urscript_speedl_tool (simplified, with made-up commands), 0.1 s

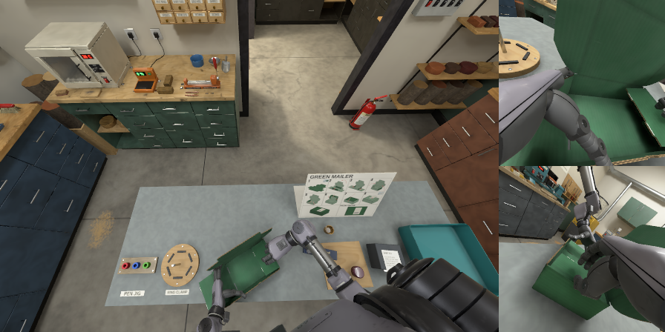R 102 890 -15, -33 92 -20, -78 -38 -49, 26, tips 18 38 119, 23 80 126, 5 79 125, -11 40 66, -27 37 59. L -69 927 -99, 66 62 43, 63 -14 -77, 96, tips 25 39 106, 29 -131 105, 5 -131 107, -18 -128 107, -44 -119 89. Base. Camera 973, 0 89 46, 100 0 0

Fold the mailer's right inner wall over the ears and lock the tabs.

right: speedl(in_tool([-0.006, -0.006, 0.022, 0.21, -0.01, -0.05]), a=5)
right: rq_move(97)
right: set_thumb([-0.004, -0.040, 0.003])
right: set_index([0.000, 0.000, 0.000])
right: set_middle([0.000, 0.000, 0.000])
right: set_ring([0.000, 0.000, 0.000])
right: set_little([0.000, 0.000, 0.000])
left: speedl(in_tool([0.002, -0.001, 0.004, -0.03, -0.01, -0.01]), a=5)
left: rq_move(0)
left: set_thumb([0.000, 0.000, 0.000])
left: set_index([0.000, 0.000, 0.000])
left: set_middle([0.000, 0.000, 0.000])
left: set_ring([0.000, 0.000, 0.000])
left: set_little([0.000, 0.000, 0.000])
set_base([0.000, 0.000, 0.00])
